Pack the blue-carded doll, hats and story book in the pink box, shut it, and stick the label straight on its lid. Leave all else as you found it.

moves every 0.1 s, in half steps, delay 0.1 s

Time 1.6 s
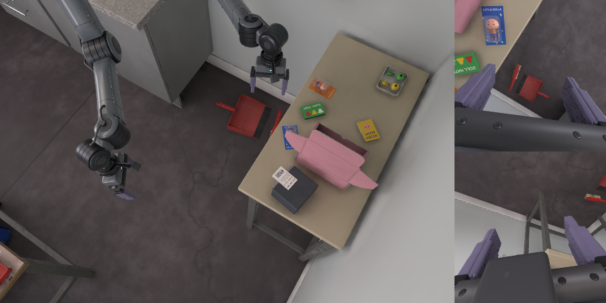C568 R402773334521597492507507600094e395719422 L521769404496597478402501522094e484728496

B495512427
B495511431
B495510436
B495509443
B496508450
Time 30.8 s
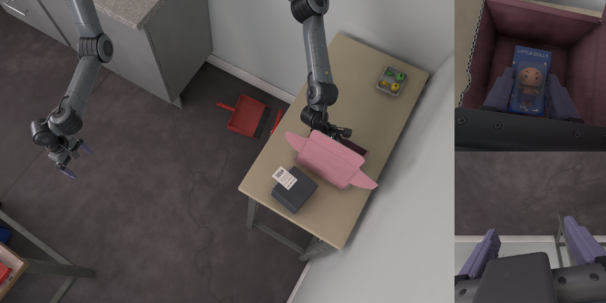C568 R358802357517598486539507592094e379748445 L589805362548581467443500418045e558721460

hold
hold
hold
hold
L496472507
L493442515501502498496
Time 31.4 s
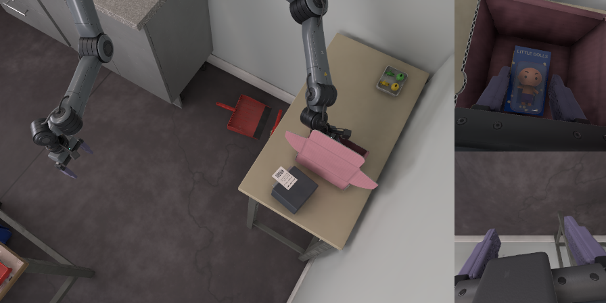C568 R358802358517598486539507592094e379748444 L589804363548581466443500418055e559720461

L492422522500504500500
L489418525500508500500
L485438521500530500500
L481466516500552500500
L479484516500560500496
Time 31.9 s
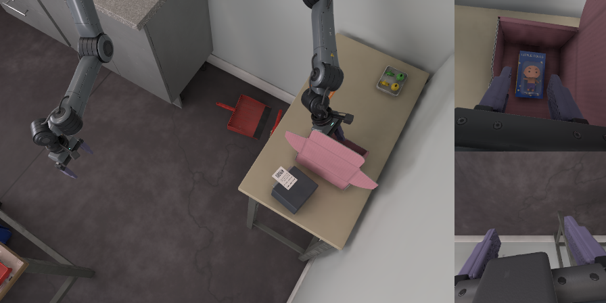C568 R358802357517597486539507592094e379748444 L586787368542581459430500429051e570709473

L474490518500562500500
L472494518497562500496
L470498519497562500500
L469500521499562502496
L471500522499562502500
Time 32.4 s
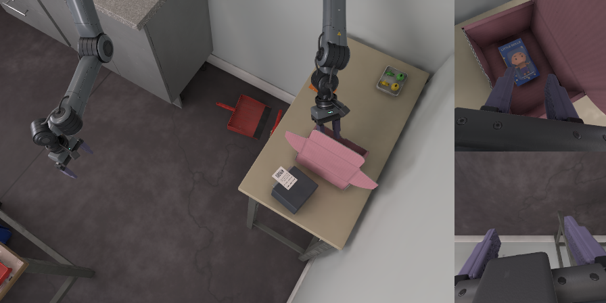C568 R358802358517597486539507592094e379748444 L578785373513580441402501479040e577696483

L472500523497562500500
L472500523497562500500
L471500525499562502500
L472498523499560502500
L476500522500550500500
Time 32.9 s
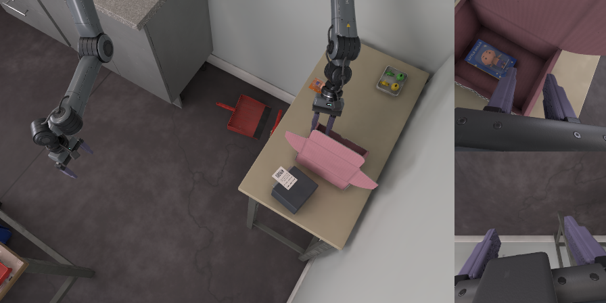C568 R358802358517597486539507592094e379748444 L571785380477579443407501538039e578692484

L483500517500536500500
L492500509500520500500
L497500503
hold
hold
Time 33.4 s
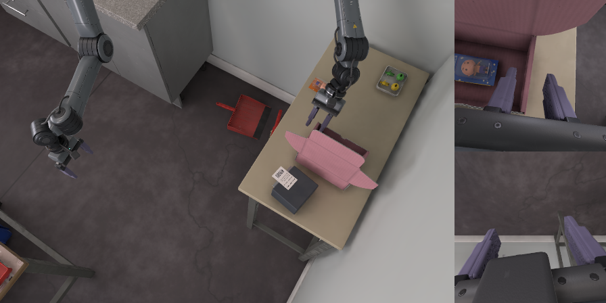C568 R358802358517597486539507592094e379748444 L567785383465579450418501558039e578693483

L497524497
L494546492
L491556492
L494552492
L495548493
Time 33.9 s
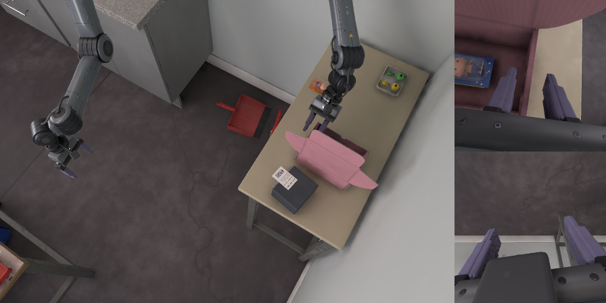C568 R358802358517597486539507592094e379748445 L566797381465579450418501558039e575701479

L497542495
L498524496500500500500
hold
hold
L500500500500500500494
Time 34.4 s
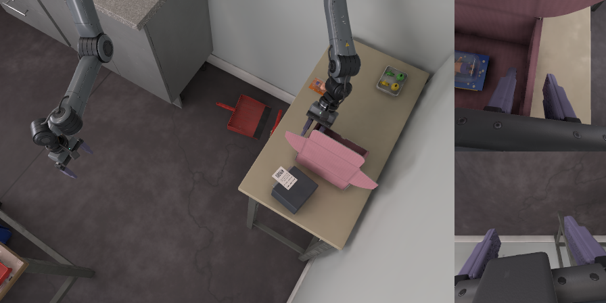C568 R358802358517597486539507592094e379748445 L566802380465579450418500558039e573705477

hold
hold
hold
L502500501500500500494
hold
L500500500500500500494
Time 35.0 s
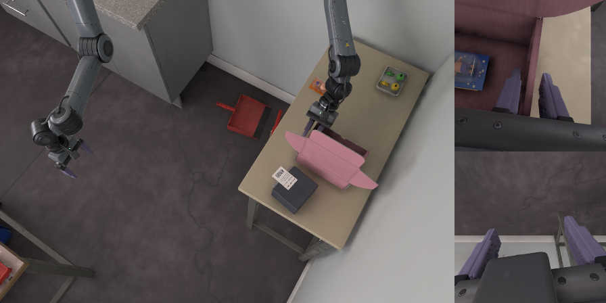C568 R358802358517597486539507592094e379748444 L566802381465579450418500558027e573705477

hold
L500500500500500500494
L500500500
L500500500500500500494
hold
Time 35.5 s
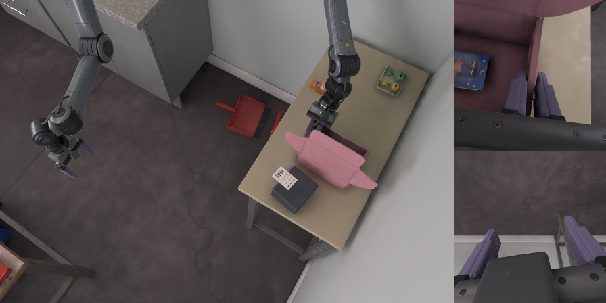C568 R358802358517597486539507592094e379748444 L566802380465579450418500558014e573705477

hold
hold
L496500502500490500495
L492500501500480500500
L489500504500474500500
L486500504500468500500
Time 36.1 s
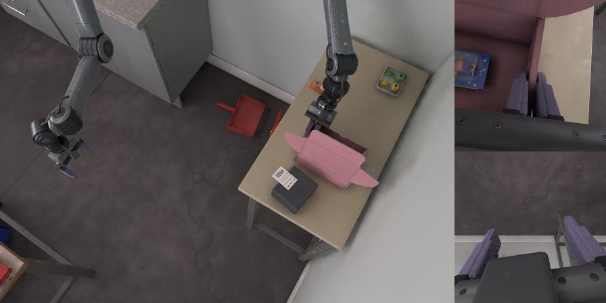C568 R358802358517597486539507592094e379748444 L564802381470579446413500550013e574704480

L485500503500464500500
L484500500500466500500
L484500500500466500500
L484500500500464500500
L484500497500464500500
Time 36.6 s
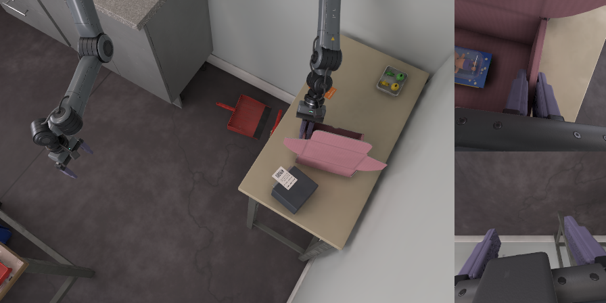C568 R358802358517597486539507592094e379748444 L560802381491579439401500515013e574704485

L485500495500466500500
L485500495498466499500
L484500494498466499500
L485500493500466500500
L487500491500466500500
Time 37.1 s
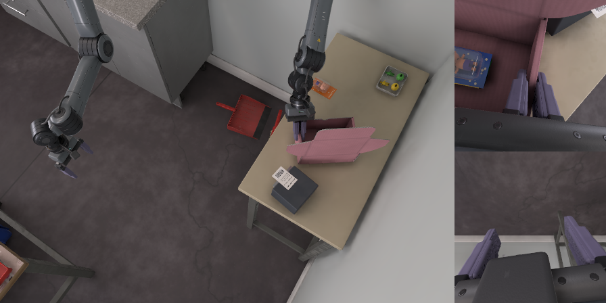C568 R358802358517598486539507592094e379748445 L556802380511579440402500482013e572709485

L487500491500466500500
L487500491500466500500
L488500490500464500500e474544488
L488500490500464500500
L489500488500466500500
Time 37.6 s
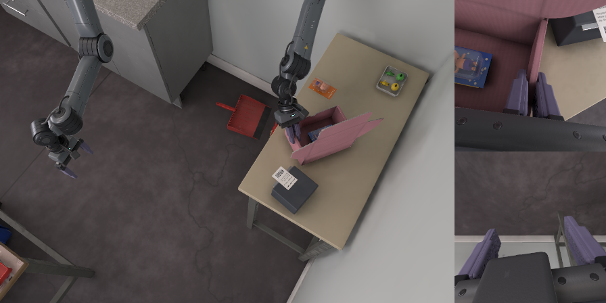C568 R358802358517597486539507592094e379748445 L553802377529579446412500453013e566720482

L492500488500466500500
L493500486500466500500
L492500485501466498500
L493500486501464498500
L493500486500466500500
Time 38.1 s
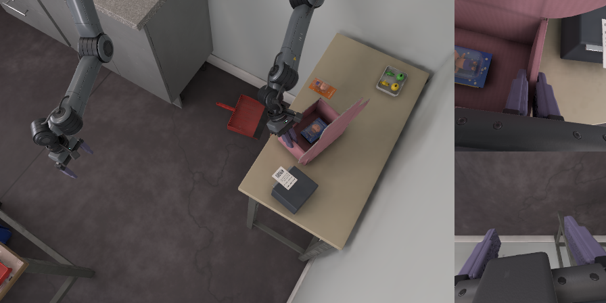C568 R358802358517597486539507592094e379748445 L551802374545579458432500427013e556731475

L496500489500474500500
L497500492500480500527
hold
hold
hold
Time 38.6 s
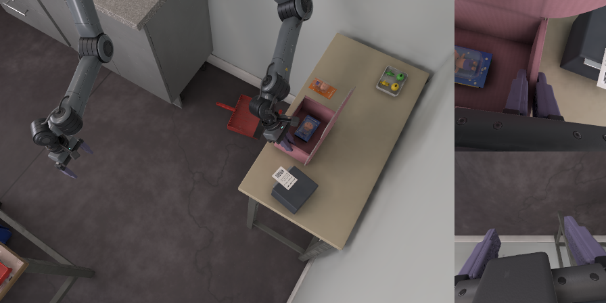C568 R358802357517597486539507592094e379748445 L549802372552579467447500415013e550735471

hold
hold
hold
hold
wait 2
L496476502
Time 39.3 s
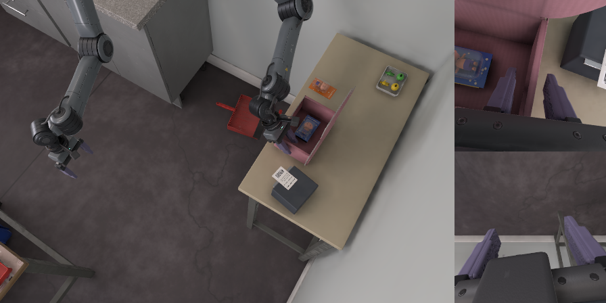C568 R358802358517597486539507592094e379748445 L550802372552579467447500415040e550735471

L489450507
L474436518
L458432527
L442448540
L431470547
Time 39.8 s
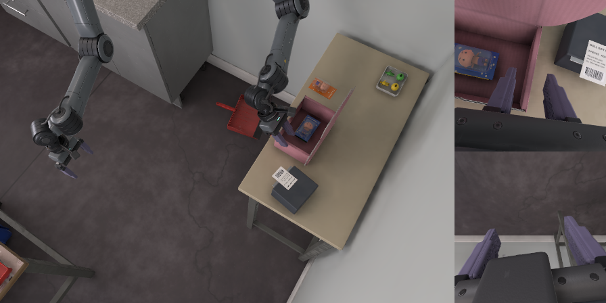C568 R358802358517597486539507592094e379748445 L541786378552579467447500415040e546740478

L440484543
L456490530
L477494515
L493498505
hold
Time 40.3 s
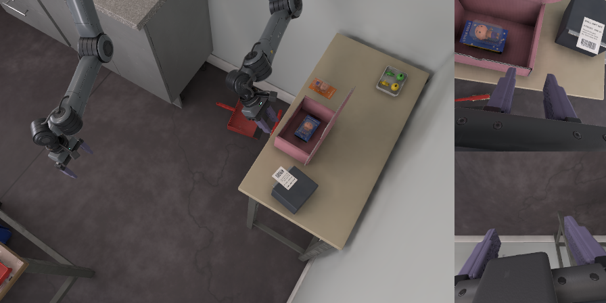C568 R358802357517597486539507592094e379748444 L531783385552579467447500415040e544742481

hold
hold
B501499505
B502497515
B503494526
B505492535
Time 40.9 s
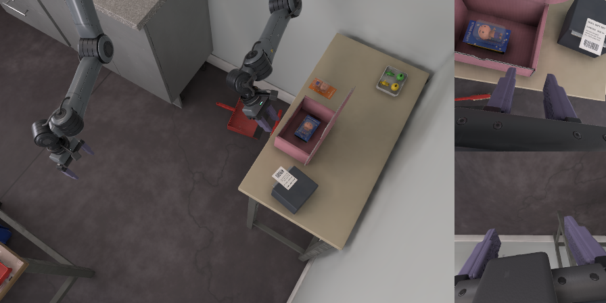C568 R361802355517597486537507593094e380748441 L533784387553579469449500414040e543742485

B506490544
B507489553
B508487561
B509486566
B510485571
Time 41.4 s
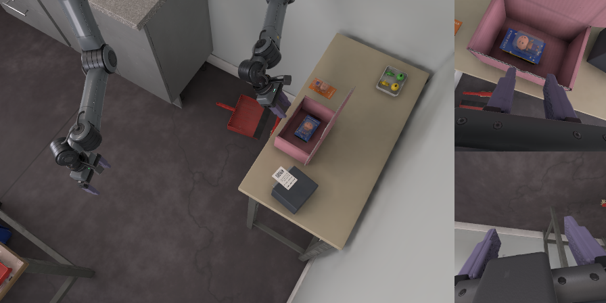C568 R385802339520598490518507598094e387748427 L547784404558579480467500406040e537742503

B511484575
B511483578
B511483579
B511484578
B511484576
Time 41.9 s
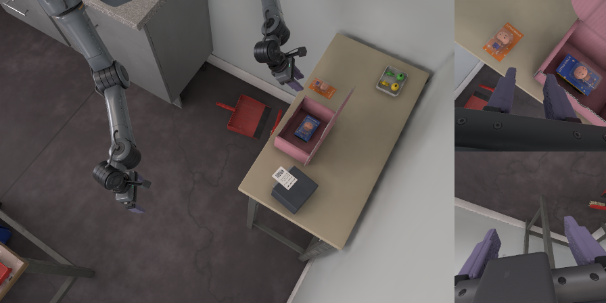C568 R429802324522598497486507599094e402748409 L562784438561579499499500400040e523742526

B510484572
B509485568
B509487562
B508489554
B506490546
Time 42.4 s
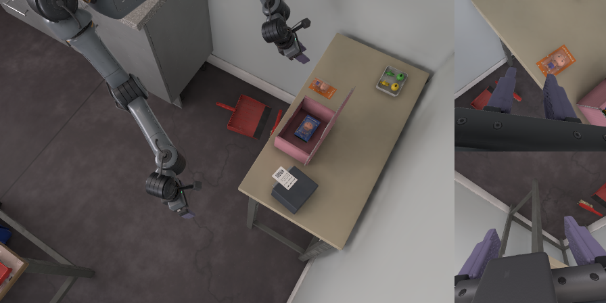C568 R463802322522598502463507593094e418748398 L566784463560579513522500402040e506742542

B505492538
L497502500 B504494528
B502496517
B501498507
hold
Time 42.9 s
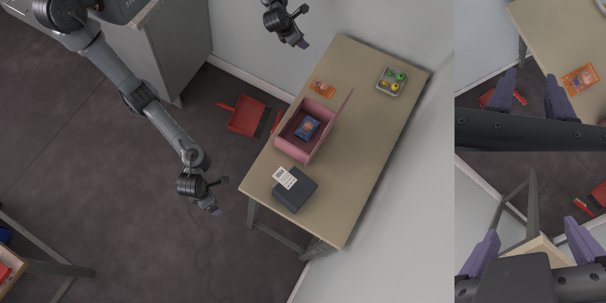C568 R479802324522598504453507588094e424748395 L566784476558579520533500405040e499742546

hold
hold
hold
hold
hold
R501498493496498502500
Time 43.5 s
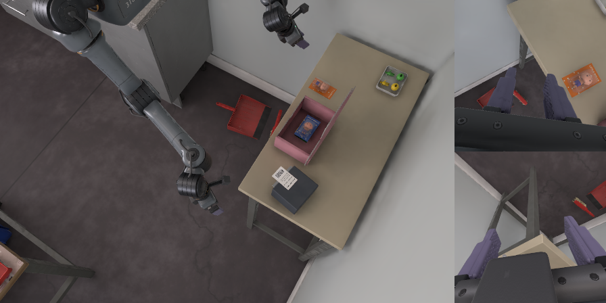C568 R479802324522597504453507588094e424748395 L566784476558579520533500405040e499742546

R500494479487494502500
R501486464478488505500
R505480451468484507500
R509472440458478509500
R516460432450472512500
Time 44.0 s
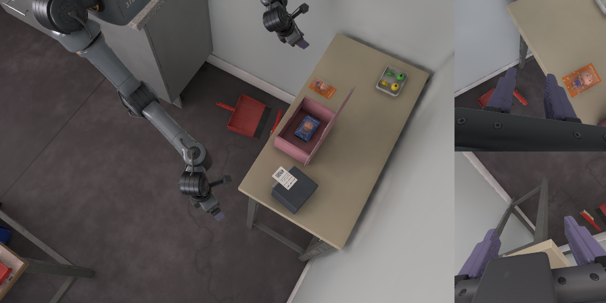C568 R480798313517597482441524577094e422749393 L566784476558579520533500405040e499742546

R527446428443468512500
R541432430436462511500e469506481
R561418441430456511500e463506476
R583406458426448510500e464504474
R608398484423440507500e465502476
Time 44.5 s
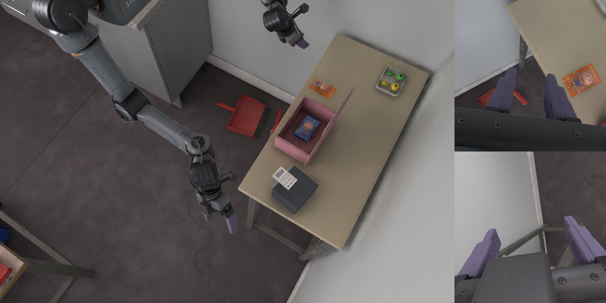C568 R491781296521577439418548532094e414750386 L566784476558579520533500405040e499742546

R629398521421432506500e467498471
R651404563421422503500e469494466
R667422609422410505500e475488458
R666450642431404507500e488480450
R641484646447408513500e500472448
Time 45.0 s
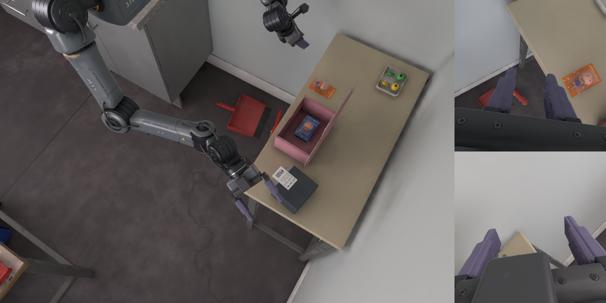C568 R531756312569528433428532438094e408747376 L566784476558579520533500406040e499742546

R605510627462416517500e513466448
R574524598472428521500e522462450
R549534568479438524500
R529534546486448525500
R512532526491456526500
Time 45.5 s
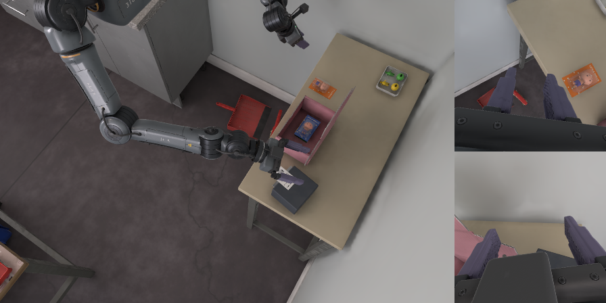C568 R554761341594532488488497401094e414737363 L566784476558579520533500405040e499742546

R498528514494462529500
R488522505497466529500
R482514500498470524500
R476512498499474523500
R471508497500480521500
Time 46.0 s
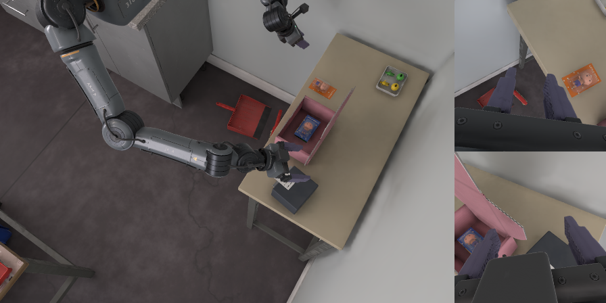C568 R551767343583553514520494402094e421724354 L566784476558579520533500405040e499742546

R473504495502484520500
R474502496503486515500
R480498496501490511500
R484500497501492508500
R490500499
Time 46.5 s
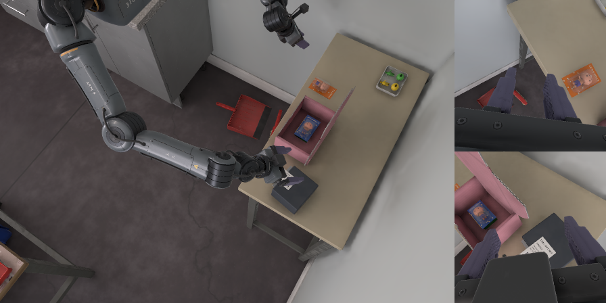C568 R545767342574563523531499405094e424718350 L566784476558579520533500405040e499742546

R497500500500498503500
hold
hold
hold
R519514506500500500460 L514498483501516498512
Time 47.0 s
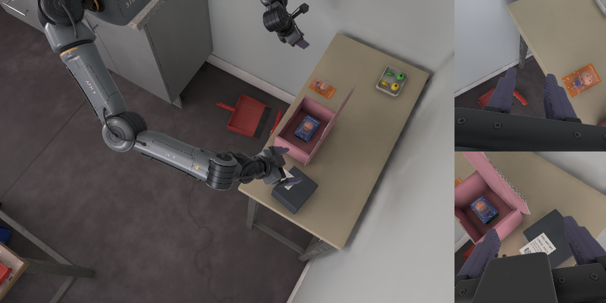C568 R544767342572564525533500406094e425717350 L566784476558579520533500405040e499742546

R539526513501500498460 L530496462501534496500
R549528516501500498460 L548490447500546494500
R542526512 L555488436500556494500
R522516505 L553488432500560494500
R504504501500502500473 L553484435500560494500
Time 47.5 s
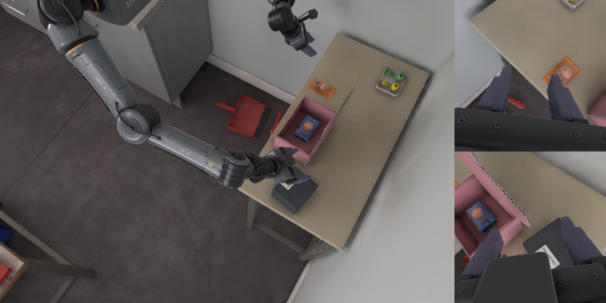C568 R554774345573564526533500406071e437714356 L576782463565576497494500400052e514730548

L552480436498562493500
L552478436495562493500e533462502
L552474439494562495500
L550472438494562495500
L551472441495562493500
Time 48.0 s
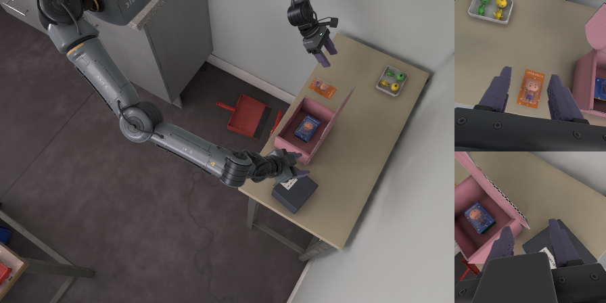C568 R554774345573564525532500405052e436715356 L592775444554571456436500423052e524720546

L549472439495562496500
L548476438494562498500
L543482437493560496500
L529496438494556498500
L515508439493552499500
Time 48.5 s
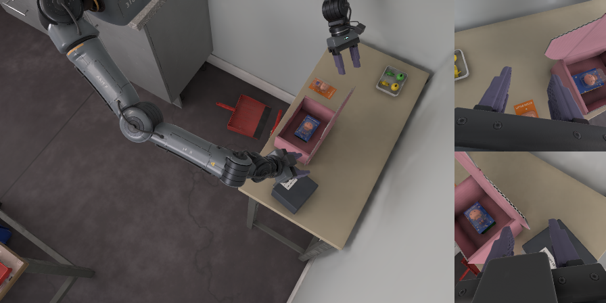C568 R554774345573564525532500405052e436715356 L604771427523567429405500469052e534713528

L507516446494546500500e529452386
R500500500 L501522456496538499500e522448382
L502512476497522497500
L501506493500508500500
hold
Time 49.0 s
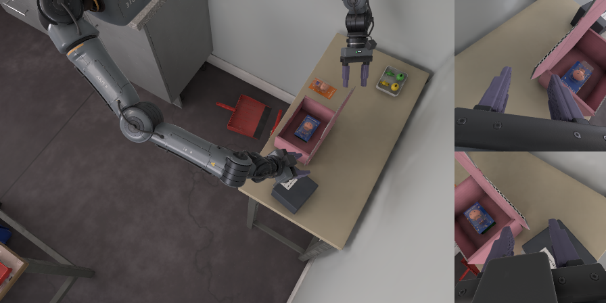C568 R554774344573564525532500405052e436715356 L604774417502564423400500498052e539704503

hold
R502502501 L498502499
R511516512 L492514485
R520528525500498500475 L483526470500500500474
R522532532 L477532465
